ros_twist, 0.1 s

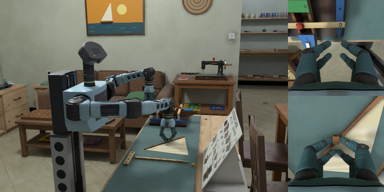R 475 121 31, 0 0 -100, 100 0 0, 14, tips 19 -15 130, 19 15 131, -19 8 130, -19 -7 130. L 303 453 159, 0 1 -100, -3 -100 -1, 23, tips 19 20 131, 19 -19 132, -19 -19 131, -19 19 131. Base. Camera 690 -1534 687, -20 95 -23, 98 21 -2

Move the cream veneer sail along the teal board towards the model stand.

right_twist: {linear: {x: 0.000, y: 0.000, z: 0.000}, angular: {x: 0.00, y: 0.00, z: 0.00}}
right_gripper: {position: 0.031}
right_thumb: {thumb_x: 0.000, thumb_y: -0.027, thumb_z: -0.001}
right_index: {index_x: 0.000, index_y: 0.027, index_z: -0.003}
right_middle: {middle_x: 0.000, middle_y: 0.016, middle_z: -0.001}
right_ring: {ring_x: 0.000, ring_y: -0.011, ring_z: -0.001}
left_twist: {linear: {x: 0.000, y: 0.000, z: 0.000}, angular: {x: 0.00, y: 0.00, z: 0.00}}
left_gripper: {position: 0.023}
left_thumb: {thumb_x: 0.000, thumb_y: 0.000, thumb_z: 0.000}
left_index: {index_x: 0.000, index_y: 0.000, index_z: 0.000}
left_middle: {middle_x: 0.000, middle_y: 0.000, middle_z: 0.000}
left_ring: {ring_x: 0.000, ring_y: 0.000, ring_z: 0.000}
cmd_vel: {linear: {x: 0.000, y: 0.000}, angular: {z: 0.00}}
